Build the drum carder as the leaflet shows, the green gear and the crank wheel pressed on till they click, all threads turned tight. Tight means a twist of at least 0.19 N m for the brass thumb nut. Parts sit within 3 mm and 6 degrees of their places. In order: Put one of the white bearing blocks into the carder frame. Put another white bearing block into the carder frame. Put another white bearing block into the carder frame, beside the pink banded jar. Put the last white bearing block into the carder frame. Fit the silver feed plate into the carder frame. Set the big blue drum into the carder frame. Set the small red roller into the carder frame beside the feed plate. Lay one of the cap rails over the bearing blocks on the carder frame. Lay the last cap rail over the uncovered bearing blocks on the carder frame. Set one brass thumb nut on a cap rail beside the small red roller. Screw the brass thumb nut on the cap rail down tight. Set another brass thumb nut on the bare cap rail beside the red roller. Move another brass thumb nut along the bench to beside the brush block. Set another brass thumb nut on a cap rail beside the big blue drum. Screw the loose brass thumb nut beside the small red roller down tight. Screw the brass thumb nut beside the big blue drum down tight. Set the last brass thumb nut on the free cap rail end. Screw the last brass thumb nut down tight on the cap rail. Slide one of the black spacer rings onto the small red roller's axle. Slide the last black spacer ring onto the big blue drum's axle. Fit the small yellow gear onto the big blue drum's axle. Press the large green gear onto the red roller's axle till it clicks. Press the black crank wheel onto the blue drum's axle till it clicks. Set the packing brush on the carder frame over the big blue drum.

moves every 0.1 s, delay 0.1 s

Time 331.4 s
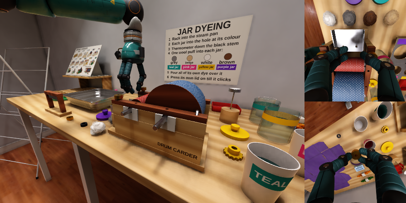C517 R586499283501600502443499582014t500484645i512517646m488514646e613453213 L481518356499600497555504584029t500521644i512475646m488475646e416460323 E530517

L500501511t500508502
Rt500513495i500485494 L504501511t500508502
L507501510t500509502e510498502
L509500507t500509502
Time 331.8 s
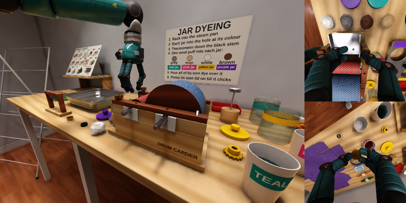C517 R586499283501600502442499582014t500484645i512517646m488514646e613453213 L482518360499600497554504584033t500524645i512475646m488475646e419460324 E530517

L510500504t500508501
L511500502t500505501
L511500500
L509500498t500499500
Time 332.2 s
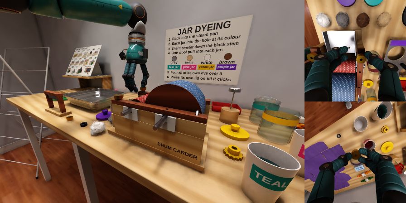C517 R586499283501600502442499582014t500484645i512516646m488514646e613453213 L485518362499600497554504584040t500532646i512475646m488475646e422460324 E530517

L507500497t500497500
L507500496t500495499
L506500495t500494499
L505500493t500493499
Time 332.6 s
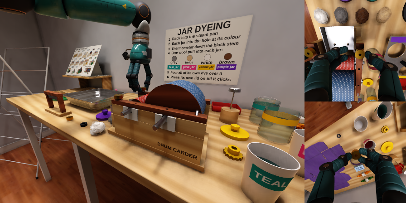C517 R586499283501600502442499582014t500484645i512516646m488514646e613453213 L488518360499600497555503584039t500531646i512475646m488475646e424460325 E530517

L503500491t500493499
L501500491t500493498
L498500491t500493498
L495500491t500493498
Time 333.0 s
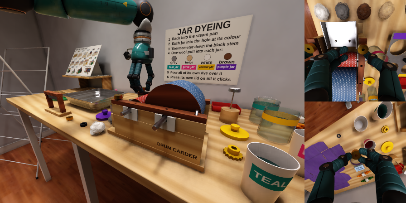C517 R586499283500600502442499582014t500484645i512516646m488514646e612453213 L489518357499600497555503583037t500528646i512475646m488475646e423460325 E530517

L493500492t500493498
L491500494
L489500496t500494499
L488500498t500497500
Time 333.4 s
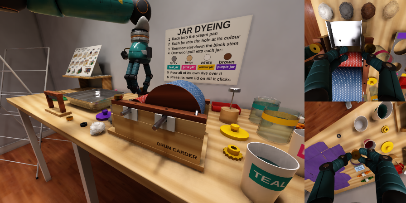C517 R586499283500600502442499582014t500484645i512516646m488514646e613453213 L487518354499600497555503583031t500522644i512475646m488475646e420459324 E530517

L488500501
L489501504t500502501
L491501506t500504501
L493500507t500505501
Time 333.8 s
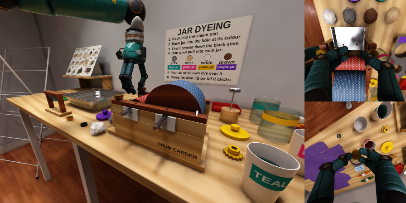C517 R587499283501600502443499582014t500484645i512516646m488514646e613453213 L482518355499600497555504583028t500520644i512475646m488475646e416459323 E530517

L495500509t500506501
L497500511t500507502
L500501511t500508502
L504501510t500508502
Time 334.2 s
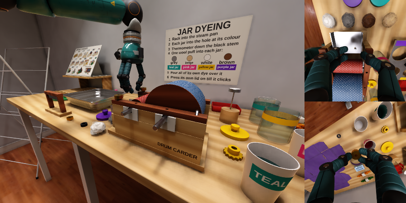C517 R586499283501600502443499582014t500484645i512516646m488514646e613453213 L481518358499600497555504584030t500521644i512475646m488475646e417460323 E530517

L507501509t500509502
L509500507t500509502
L510500505t500508501
L511499502t500506501
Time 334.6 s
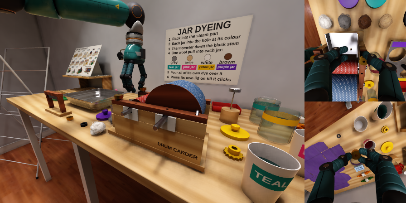C517 R586499283501600502442499582014t500484645i512516646m488514646e613453213 L483519361498600497554504584037t500529646i512475646m488475646e420460324 E530517

L512499501t500503500
L513499503t500500501
L513500506t500497499
L508500505t500495499
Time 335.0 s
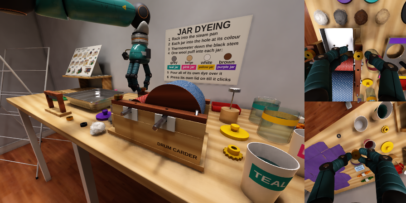C517 R586499283501600502442499582014t500484645i512516646m488514646e613453213 L488518363498600497555504584040t500531647i512475646m488475646e426461325 E530517

L503500502t500495499
hold
L500500500
hold
hold
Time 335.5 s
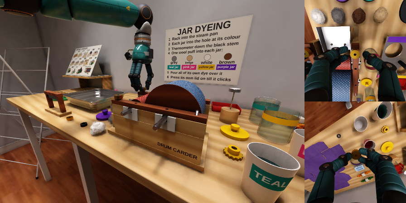C517 R586499283501600502442499582014t500484645i512516646m488514646e613453213 L489518364499600497555504584035t500526646i512475646m488475646e427461325 E530517

hold
L499500500
hold
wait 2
L497501495
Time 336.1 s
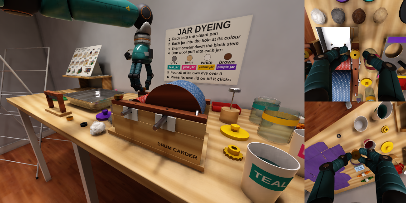C517 R586499283501600502443499582014t500484645i512516646m488514646e613453213 L489518363499600497555504584035t500526646i512475646m488475646e427461325 E530517

L494501491
L497501491
L502500493
L505501492t500496499
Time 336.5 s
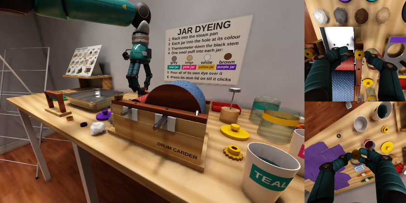C517 R586499283501600502442499582014t500484645i512516646m488514646e613453213 L488518360499600497554503584038t500530646i512475646m488475646e424461325 E530517

L504501490t500495499
L501500490t500494498
L499500490t500493498
L496500491t500492498
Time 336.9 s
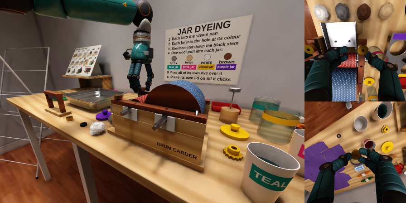C517 R586499283500600502442499582014t500484645i512516646m488514646e612453213 L489518356499600497555503583038t500530646i512475646m488475646e423460325 E530517

L493500491t500491498
L491501493
L489501495t500492498
L488501499t500495499
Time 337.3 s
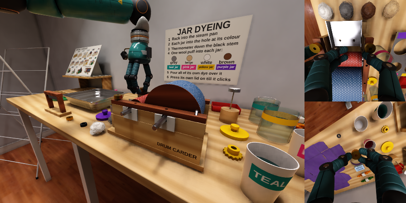C517 R586499283500600502442499582014t500484645i512516646m488514646e612453213 L487519354499600497555503583031t500522644i512475646m488475646e419460324 E530517

L488501502t500499500
L489501504
L491500506t500504501
L493500508t500505502
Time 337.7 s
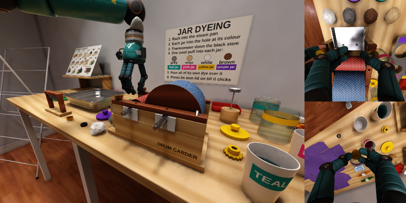C517 R587499283501600502443499582014t500484645i512516646m488514646e613453213 L482519355499600497555503584028t500520644i512475646m488475646e416460323 E530517

L495500509t500506502
L497501510t500507502
L500501511t500507502
L504501510t500508502
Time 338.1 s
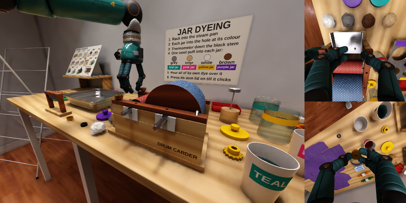C517 R586499283501600502443499582014t500484645i512516646m488514646e613453213 L481518359499600497555504584030t500522645i512475646m488475646e417460323 E530517

L506501508t500508502
L509500506t500508501
L510500505t500506501
L510500502
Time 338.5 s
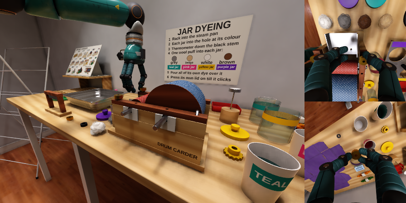C517 R586499283501600502442499582014t500484645i512516646m488514646e613453213 L483519362499600497554504584038t500530646i512475646m488475646e420461324 E530517

L510500500
L509500498t500499499
L508500498t500498499
L508500503t500497499
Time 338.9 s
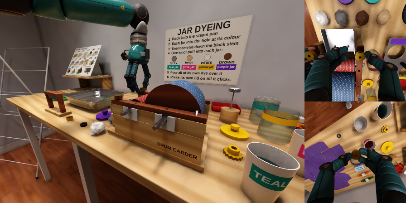C517 R586499283501600502442499582014t500484645i512516646m488514646e613453213 L486519361499600497554504584040t500531646i512475646m488475646e423461325 E530517

L508500507t500496499
L505500506t500496499
Lt500497500
hold
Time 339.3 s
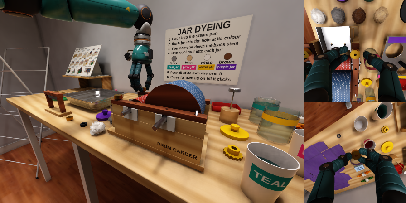C517 R586499283501600502442499582014t500484645i512516646m488514646e613453213 L489519363498600497555504584035t500526645i512475646m488475646e427461325 E530517

hold
L496500495
L494500491
L497500491
L502500493
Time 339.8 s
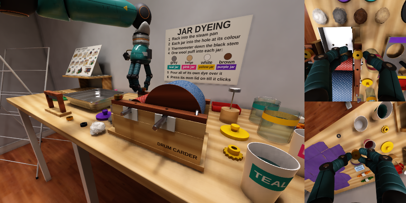C517 R586499283501600502442499582014t500484645i512516646m488514646e613453213 L487519361499600497555503584037t500529646i512475646m488475646e424461325 E530517

L504500492t500496499
L504500491t500495498
L501500491t500494498e498495499
L499500490t500493498
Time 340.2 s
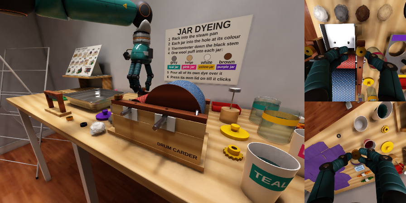C517 R586499283500600502443499582014t500484645i512516646m488514646e613453213 L489519358499600497555503584039t500530646i512475646m488475646e424460325 E530517

L496500490t500492498
L493500491t500491498
L491500493t500491498
L489500496t500492499
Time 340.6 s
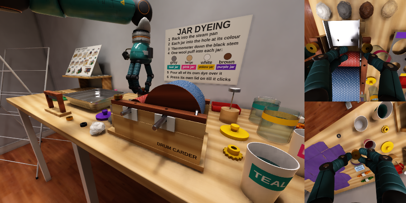C517 R586499283500600502442499582014t500484645i512516646m488514646e612453213 L488518355499600497555503583035t500527645i512475646m488475646e420459324 E530517

L487501499
L487501502t500499500
L489501504t500502501
L492500505t500504501
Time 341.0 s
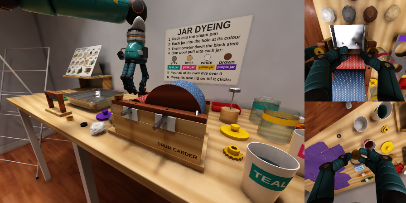C517 R587499283501600502443499582014t500484645i512516646m488514646e613453213 L484519354499600497555503584028t500520644i512475646m488475646e417459323 E530517

L493500507t500504501
L495500509t500505502
L498500510t500507502
L501500510t500507502
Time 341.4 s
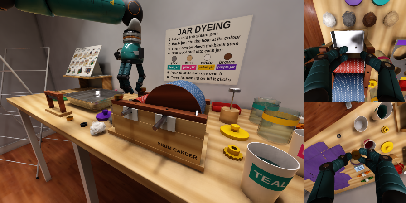C517 R586499283501600502443499582014t500484645i512516646m488514646e613453213 L481519358499600497555504584030t500522645i512475646m488475646e416459323 E530517

L504500509
L506500508t500508501
L509500507
L510500505t500506501
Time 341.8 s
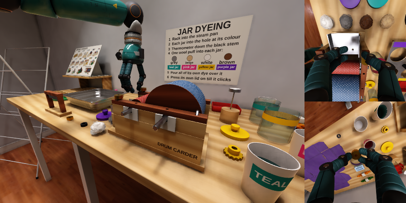C517 R586499283501600502442499582014t500484645i512516646m488514646e613453213 L482519361498600496554504584034t500526646i512475646m488475646e419460324 E530517

L511500502t500504501
L510500500
L510500498
L509500497t500499499
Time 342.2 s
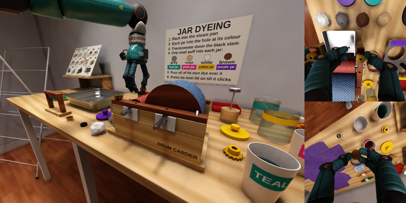C517 R586499283501600502442499582014t500484645i512516646m488514646e613453213 L486519362499600497554504584040t500531647i512475646m488475646e423460325 E530517

L508500502t500497499
L507500508t500496499
L504500507
Lt500497499
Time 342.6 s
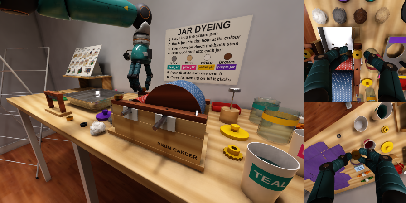C517 R586499283501600502442499582014t500484645i512516646m488514646e613453213 L489519363499600497555504584037t500528646i512475646m488475646e427461325 E530517

Lt500498500
hold
hold
L497500495
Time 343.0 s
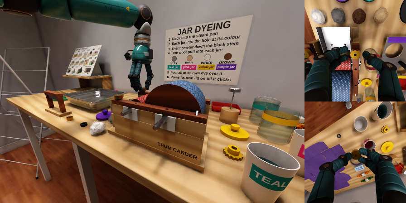C517 R586499283501600502442499582014t500484645i512516646m488514646e613453213 L489519363499600497555504584034t500526646i512475646m488475646e427461325 E530517

L494500491
L497500491
L502500493
L505501492t500496499
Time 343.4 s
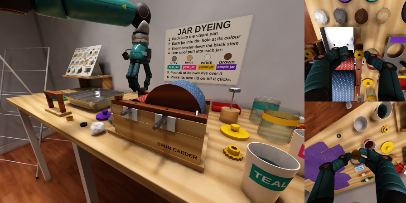C517 R586499283501600502442499582014t500484645i512516646m488514646e613453213 L487518361499600497555503584038t500530646i512475646m488475646e424460325 E530517

L504501491
L502500490t500494498
L499500490t500493498
L496500490t500492498
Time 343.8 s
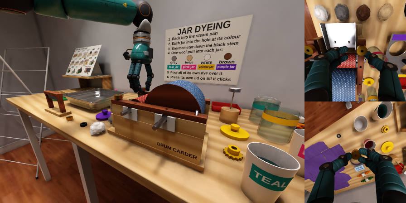C517 R586499283500600502443499582014t500484645i512516646m488514646e613453213 L489518358499600497555503584039t500531646i512475646m488475646e423460325 E530517

L494500491t500491498
L491501493t500491498
L488501495t500492498
L487501499
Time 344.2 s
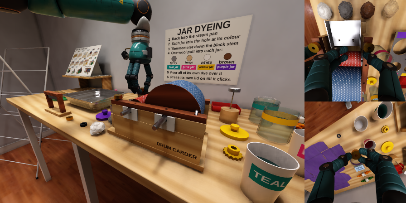C517 R586499283500600502442499582014t500484645i512516646m488514646e612453213 L487519354499600497555503583031t500522644i512475646m488475646e419460324 E530517

L488501502t500498500
L490500504t500501501
L492500505t500504501
L493500507t500505501
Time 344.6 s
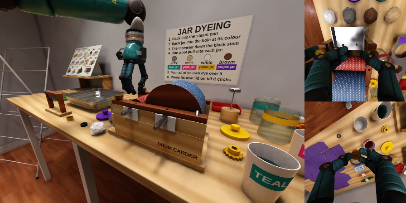C517 R586499283501600502443499582014t500484645i512516646m488514646e613453213 L482519355499600497555503584029t500520644i512475646m488475646e416460323 E530517

L494500508t500506501
L493501505t500507502
L492501502t500506502
L495500509t500503501
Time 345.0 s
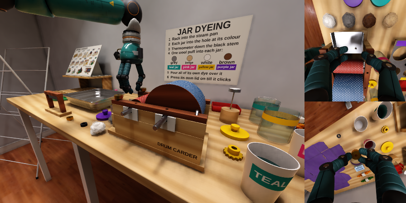C517 R586499283501600502442499582014t500484645i512516646m488514646e613453213 L479519357499600497555504584034t500526645i512475646m488475646e414460323 E530517

L501499518t500499500
L511500520
L518500516
L522500506
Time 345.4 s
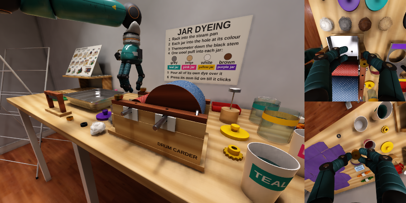C517 R586499283501600502443499582014t500484645i512516646m488514646e613453213 L482519364499600496555504584035t500526646i512475646m488475646e422461324 E530517

L522500498
L514500496
hold
L500500500
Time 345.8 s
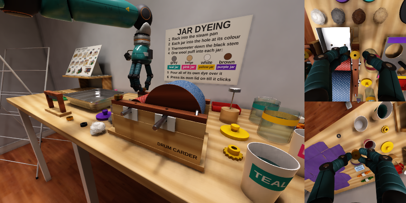C517 R586499283501600502442499582014t500484645i512516646m488514646e613453213 L489519364498600497555504584034t500526646i512475646m488475646e427461325 E530517

hold
Lt500495500i500503500m500504500
Li500504500
Lt500495500i500504500m500504500
Lt500495500i500504500m500504500
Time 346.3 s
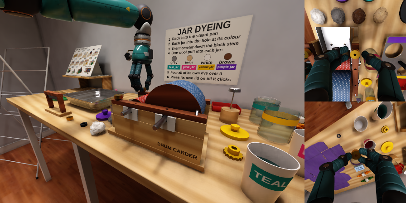C517 R586499283501600502442499582014t500484645i512516646m488514646e613453213 L489519364499600497555504584028t500522646i512477646m488478646e427461325 E530517

Lt500495500i500504500m500504500
Lt500495500i500504500m500504500
Lt500500499i500504500m500504500
Lt500500499i500504500m500504500
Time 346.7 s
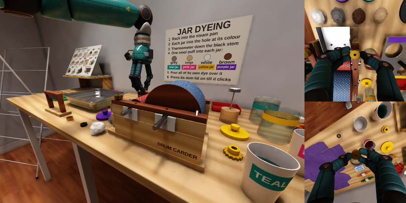C517 R586499283501600502442499582014t500484645i512516646m488514646e613453213 L489519364499600497555504584019t500518646i512482646m488482646e427461325 E530517

Li500504500m500504500
Li500504500m500505500
Li500504500m500499500
Lt500500501i500504500m500499500
Lt500486495i500509496m500511496
Lt500475488i500517492m500521491
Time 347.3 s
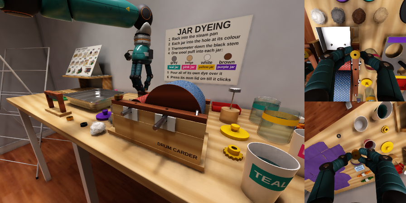C517 R586499283501600502442499582014t500484645i512516646m488514646e613453213 L489519364498600497555504584016t500519646i512487647m488485647e427461325 E530517

L500500500500503500500m500520492
L500499500500520500500t500474486i500519491m500521490
L500499500501538500500t500475487
L500499500501547500500m500520491
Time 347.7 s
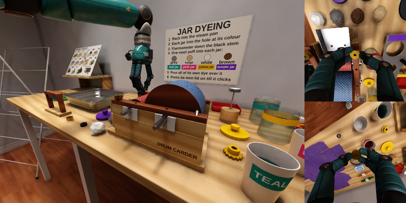C517 R586499283501600502442499582014t500484645i512516646m488514646e613453213 L489519364498600497576504565013t500517645i512488646m488486646e427462325 E530517

L500499500500549500500e500497499
L500499500500549500500t500474486i500520490m500522490
L499499500500549499500m500521490
L499499499500549499500t500475487i500518491m500520491
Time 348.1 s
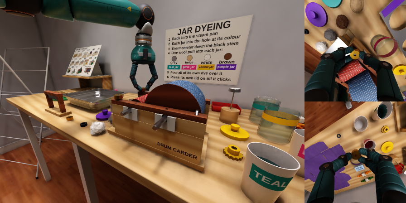C517 R586499283501600502442499582014t500484645i512516646m488514646e613453213 L489519364496600499600504507012t500517645i512488646m488487646e427461325 E530517

L499499500501548499500t500474486i500520491m500521490
L499499500501548500500t500470483i500522489m500524488
L499499500501549500500t500467480i500525487m500527486
L499499500500549500500t500466479i500526486m500528486
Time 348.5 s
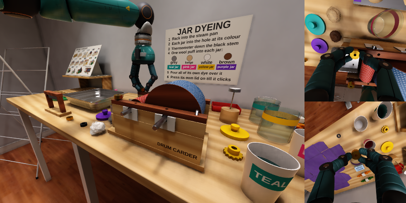C517 R586499283501600502442499582014t500484645i512516646m488514646e613453213 L489519363497600502580504440012t500517645i512488646m488487646e426462325 E530517

L498499500500549500500
L498499500500548500500
L498499500500549499500
L498499501500549499500e495498499
